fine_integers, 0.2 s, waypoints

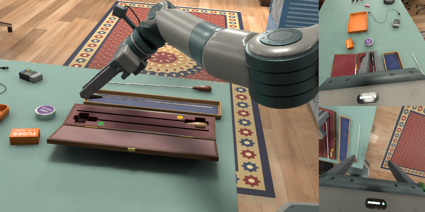R 644 -246 279, 0 0 -100, 0 -100 0, 128. L 818 62 77, 69 -6 -72, -9 -100 0, 16. Camera 656 907 531, -1 -87 -50, -100 -2 6
64430,-24568,27860,31413,-9,-30,12800,81771,6223,7674,28821,-1230,11562,1617

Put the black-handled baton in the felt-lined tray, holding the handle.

64445,-24586,27836,31413,-8,-15,12800,80587,343,7411,28763,-1247,11819,12
